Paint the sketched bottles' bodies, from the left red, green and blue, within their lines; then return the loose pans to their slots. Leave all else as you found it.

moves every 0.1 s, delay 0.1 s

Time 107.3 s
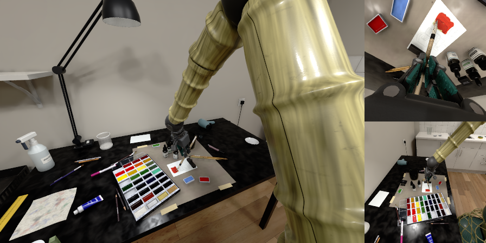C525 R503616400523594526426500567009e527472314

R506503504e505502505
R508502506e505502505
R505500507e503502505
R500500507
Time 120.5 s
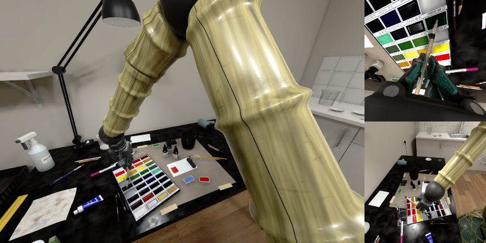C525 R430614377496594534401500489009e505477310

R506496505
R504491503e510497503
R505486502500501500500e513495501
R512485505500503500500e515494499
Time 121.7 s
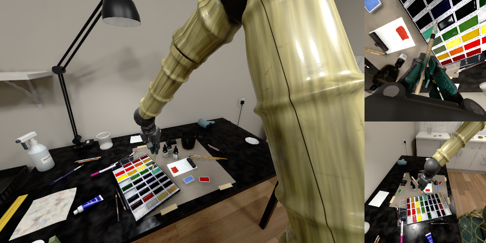C525 R466605394505595532401500517009e526471312

R549504523501512499500e515500506
R548506522501512499500
R542506520501511499500
R535507516501509500500
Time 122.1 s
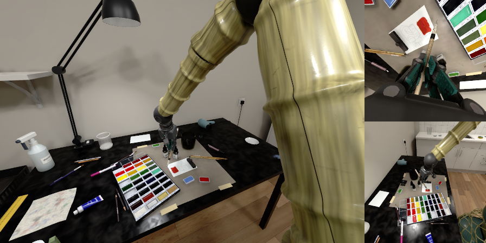C525 R486607404511594531406500534009e533472314

R524508511501506500500
R515507507501504499500e500503505
R507505504e499503504
R503504502e498502502
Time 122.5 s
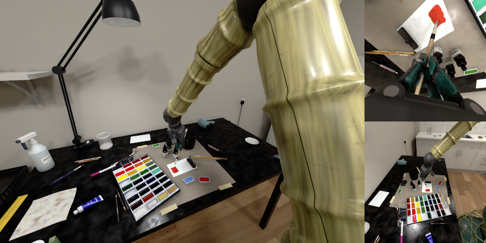C525 R496610408514594531409500541009e534473317

R501503500
hold
hold
hold
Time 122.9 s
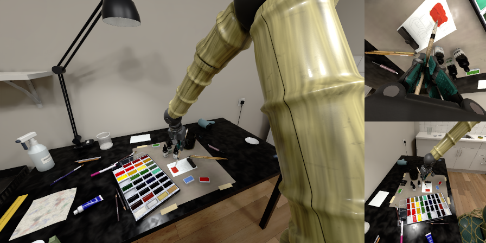C525 R497611409515594531409501542009e534473317

R508504497
R516509494500500501500
R520512493
R518512494
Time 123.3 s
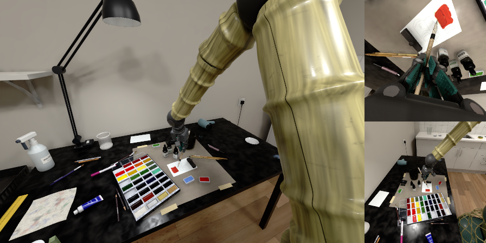C525 R501614407514594531409500542009e535473317

R511509498
R504506501
R503503502
R504501502
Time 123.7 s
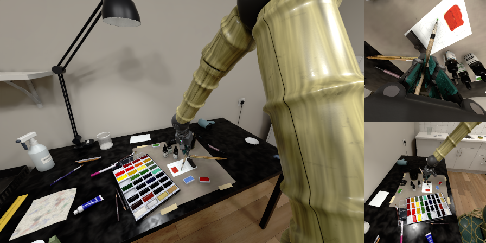C525 R505617406514594531409500542009e535473318

R499500502
R493500504
R492500505
R496500504
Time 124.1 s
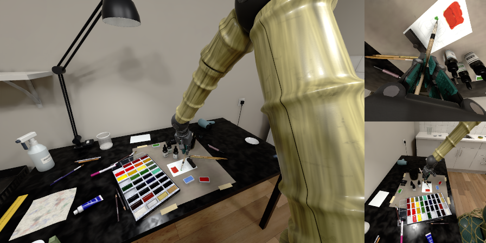C525 R504617408514594531409500542009e535474319

R505499499
R512499495
R510499496e508497498
R504500500e505500502
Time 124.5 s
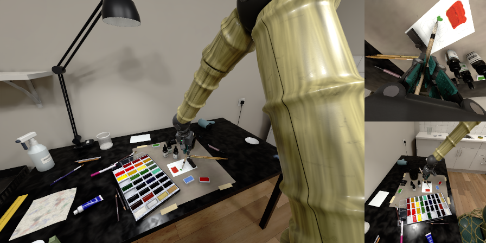C525 R507617407514594531409500542009e536474319

R493500506e497503505
R484500508e492505506
R485500507e493505505
R494500505
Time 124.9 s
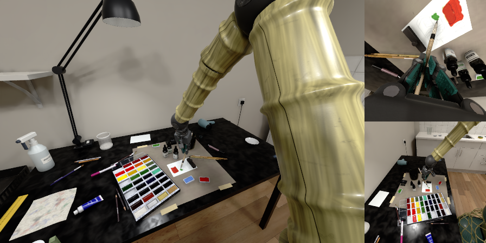C525 R504618409514594531409500542009e536475320

R508499498
R516499493
R512499495
R501500502
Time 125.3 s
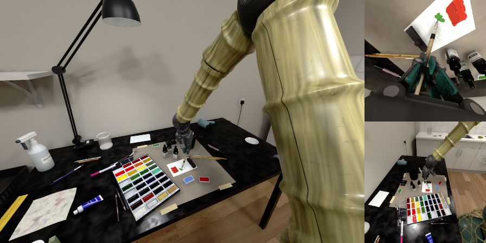C525 R506617409514594531409499542009e536475320

R489501507
R482500509
R485499508
R495500504
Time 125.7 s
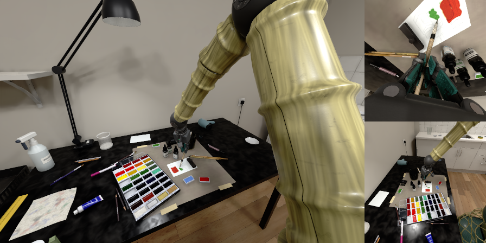C525 R502617412514594531409500542009e535476321

R508500499
R516499493e511495496
R512499495e510497497
R502500501e502500501
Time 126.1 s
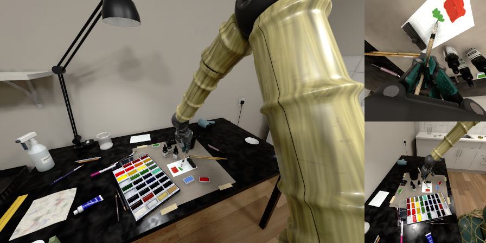C525 R505617411514594531409500542009e536476321

R489500507e495504505
R483499509e491505507
R489500506e494504505
R499500502e500501501
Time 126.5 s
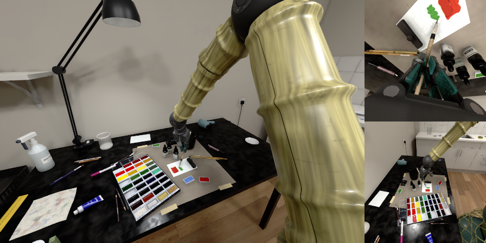C525 R501618414514594531409500542009e535477323

R509500498e505498497
R513499495e507496496
R508499497e505498498
R500499502e501501501
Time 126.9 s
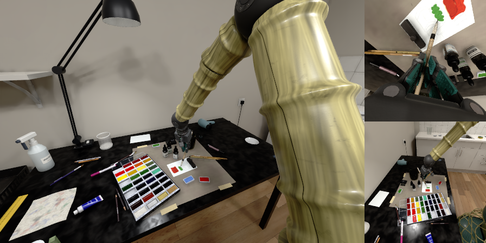C525 R505618413514594531409500542009e536476322

R495500504e498503503
R493500504e496502503
R497500502e498501502
R502499501e501500500
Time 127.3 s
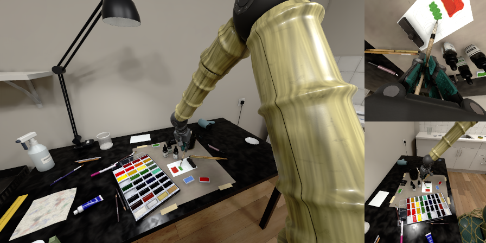C525 R503617414514594531409500542009e536477323

R502496498e503498497
R499492495e503495494
R496490494e501495493
R493491494e499496493
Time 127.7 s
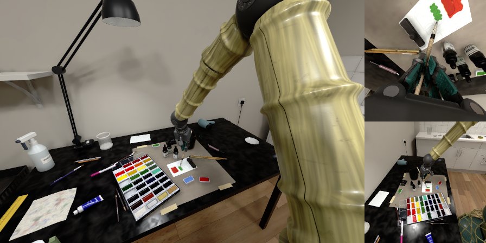C525 R503615413514594531409500542009e537476322

R489494493e495497494
R486496492e492497494
R487498492e492498496
R491500494e494499498
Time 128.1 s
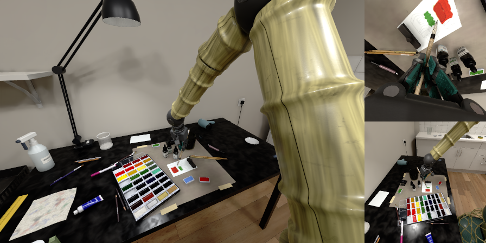C525 R498613410514594531409500542009e535474319

R495501497e497500499
R497501498e498500499
R498500499e499500499
hold
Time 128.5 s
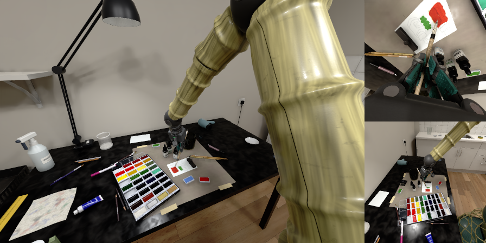C525 R496613409514594531409500542009e533474318

hold
hold
R508502496
R517504493
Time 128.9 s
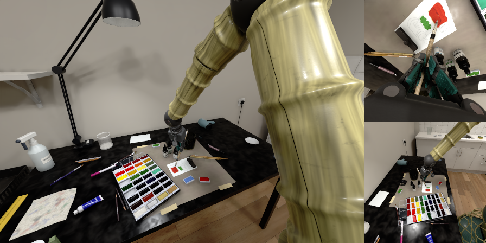C525 R496613409514594531409500542009e533474318

R521506492
R518507493
R512507496
R504505501
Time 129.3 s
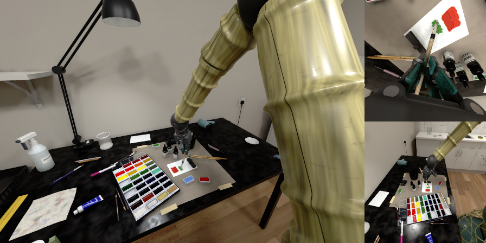C525 R504616406514594531409500542009e535473317

R498503506e500504507
R494501510e500505509
R493500512e499506509
R492500511e498506508
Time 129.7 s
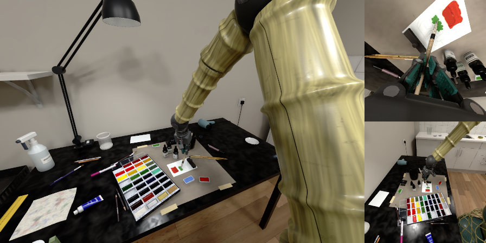C525 R504617409514594531409500542009e535474319

R492500511e498505507
R494500511e498505507
R497500509e499504505
R500499505e501502503
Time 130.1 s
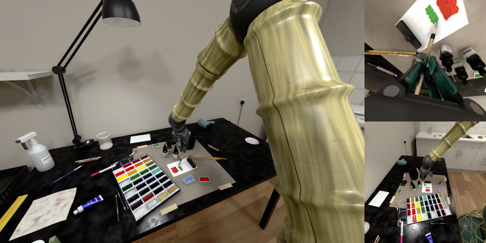C525 R501617414514594531409500542009e534477323

R503499502e502500500
R505499500e503499500
R507500501e505499500
R509499503e506500501
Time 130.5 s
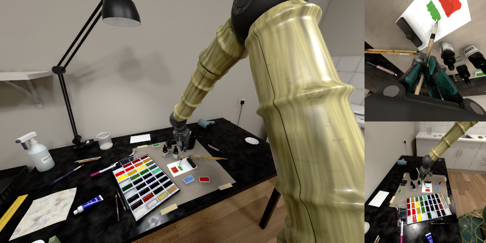C525 R502617414514594531409500542009e535477323

R506499501e504500500
R501498498e501498498
R498496496e500497496
R498493495e501496494
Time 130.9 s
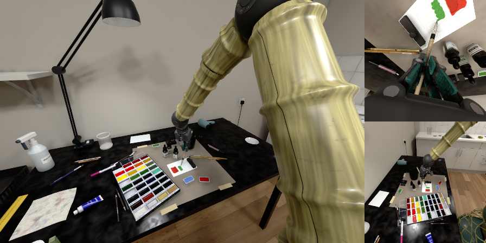C525 R504617415514594531409500542009e537477323

R499492493e503495493
R500493492
R502497488
R502501484
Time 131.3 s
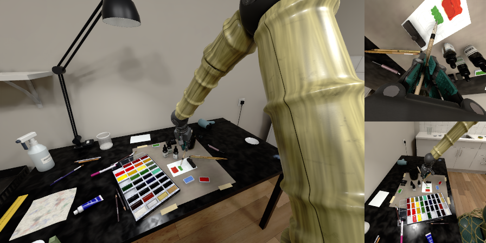C525 R504614412514594531409500542009e538475321

R502505484
R501506488
R501506494
R501504500
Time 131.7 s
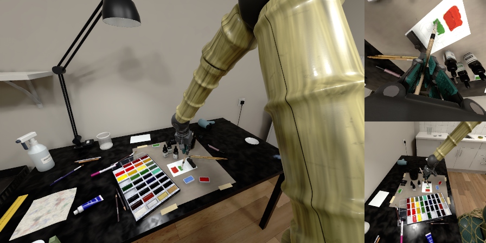C525 R505616406514594531409500542009e536473317

R504503502
R506502503
R507501503
R506500504
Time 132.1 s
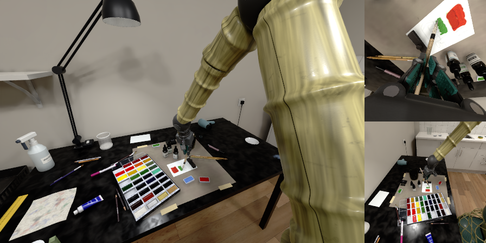C525 R507617407514594531409500542009e536473318

R501500507e505503505
R496499510e502504507
R494500511e499505507
R494500511e498505507
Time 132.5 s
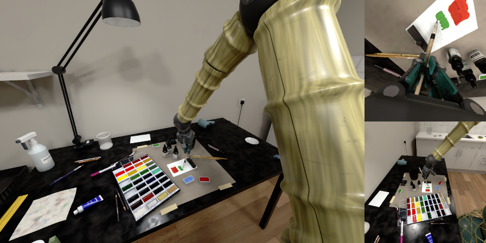C525 R507617410514594531409500542009e537475320

R494499511e498505507
R494499510e499504507
R496500507e499503505
R498500504e500502502
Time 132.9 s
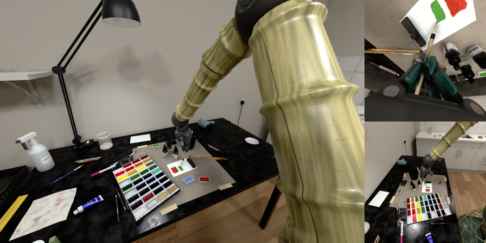C525 R504618415514594531409500542009e537477323

R499499501
R498498499
R498495497
R498494495
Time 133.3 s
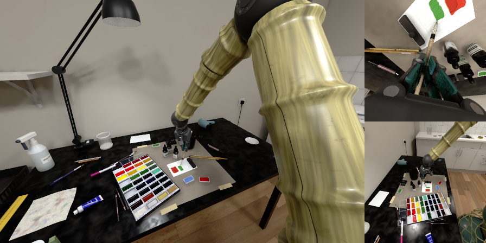C525 R504617415514594531409500542009e537477324

R499495496
hold
hold
hold
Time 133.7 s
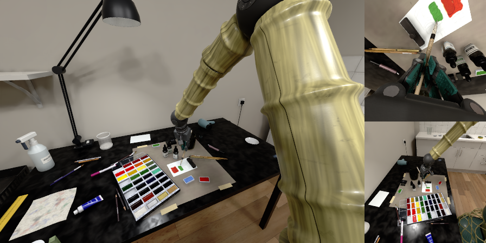C525 R503615414514594531409500542009e537476322

R500493505501498500500
R501484511501495500500
R502474519501491501500
R502466526501488501500e541501505
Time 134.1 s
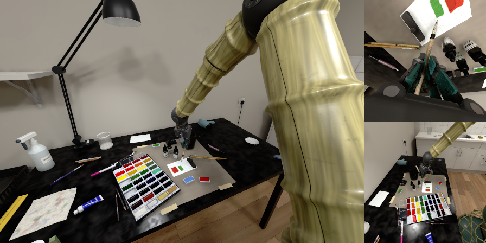C525 R504611417512594532407499537009e540476322

R502462531502485501500e544504507
R503461534503484500500e542507507
R502462536504483500500
R502465538504482500500
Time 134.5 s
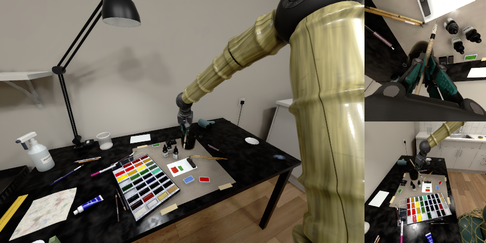C525 R505595431504593537401498515009e557477325

R503472538505482500500
R503479537505483500500
R502491534505485499500e522520519
R501504530505487499500
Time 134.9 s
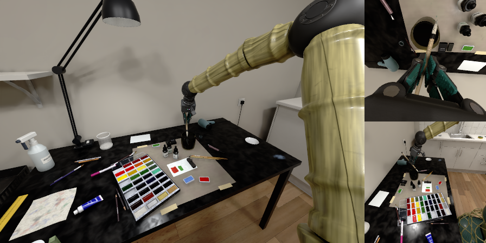C525 R506584447494591542401498489009e571484331

R501522522504490500500
R500533515503492500500
R500535508
R499530503501498500500
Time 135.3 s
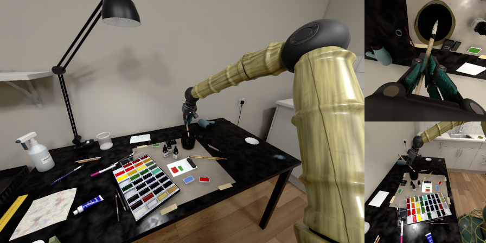C525 R507594456488589545403500475009e575493339

R494518499
R492509497
R502503500e502502501
R513500503e512504500
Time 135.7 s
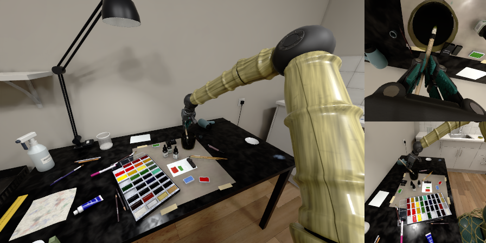C525 R505602456488588545403500474009e572495342

R505499501e505501500
R490499497e492498500
R494499498e496499500
R509499501e507502499
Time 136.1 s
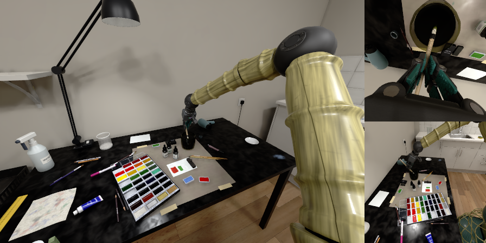C525 R505601456488588545403500474009e573495342

R505500501e504501500
R490501498e493499501
R494499499e496498500
R508498501e507501499
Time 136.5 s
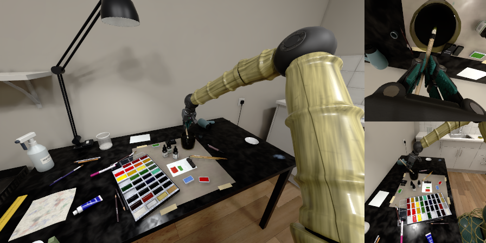C525 R505602456488588545403500474009e573495342

R505499500e504501500
R491501498e493499501
R494499499e497499500
R508498501e507501499
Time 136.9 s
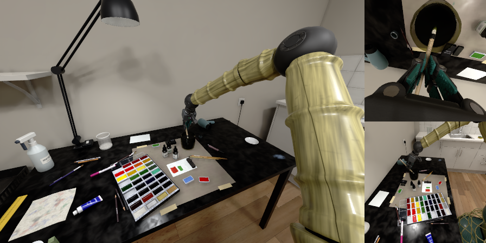C525 R505602456488588545403499474009e573495342

R505499500e503501500
R490500497e493498500
R488493497e494497498
R500484499e504497496
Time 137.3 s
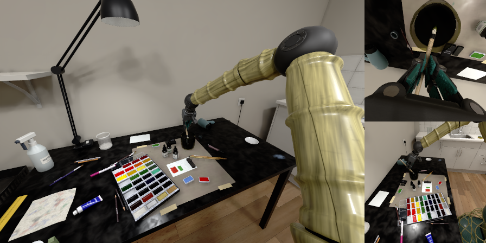C525 R505601455488588545403499474009e573495342

R508480500e510497494
R505479498500499500500e510495493
R497473488499497499500e511491488
R494467476499495498500e513487483
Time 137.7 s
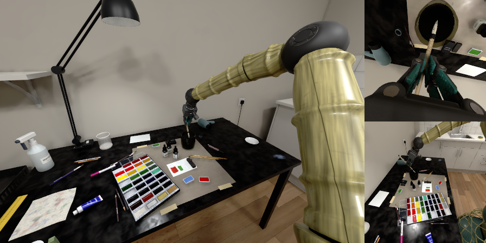C525 R506593455488588545404500473009e576493339

R494473463498492498500e518486479
R492484454497489498500e521488478
R491494449496488498500e522491480
R490501446496487497500e521494482
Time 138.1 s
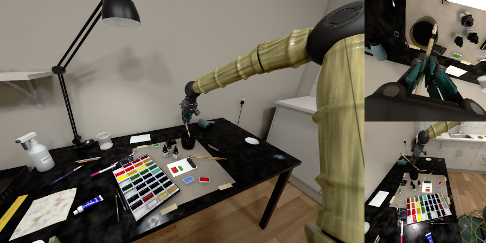C525 R504583439484590541408502461009e583487331

R490508446496487498500e520496485
R491513446496487498500e519498487
R491516447497487498500e518499489
R491518448497487499500e516501491
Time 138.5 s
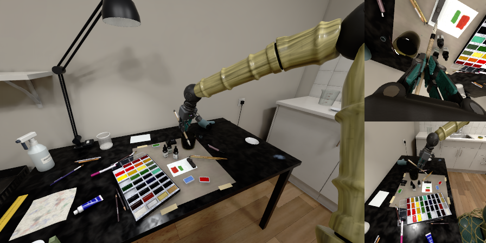C525 R500586416480592534417503444009e591485323

R490520449497488499500e514502494
R491522449497488499500
R491524450497487499500
R491525452497488500500
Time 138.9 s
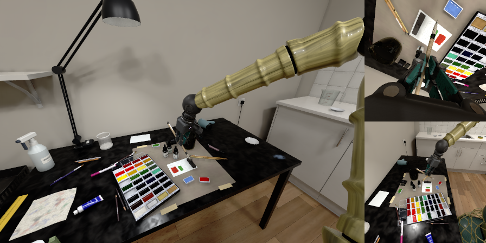C525 R496595394476593527428502430009e596484320

R493525459498490500500e505504502
R494522466498491500500
R496517476498494500500
R497513486499496500500
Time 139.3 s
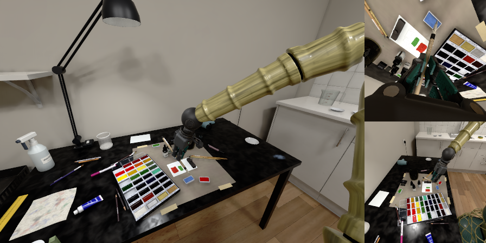C525 R493605378473594521439501421009e598485320

R498509493
R499506497
hold
R500500499
